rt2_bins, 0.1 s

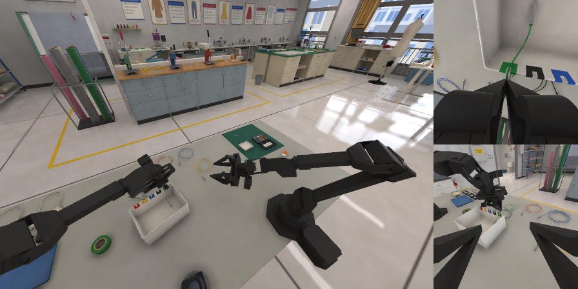R 287 -194 211, 54 77 -35, 81 -59 -4, 66. L 409 28 95, 41 -3 -91, -32 93 -17, 0. Camera -82 -35 679, 70 -32 -63, -41 -91 0

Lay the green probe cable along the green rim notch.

0 128 128 128 128 128 128 0 130 128 125 128 128 128 255
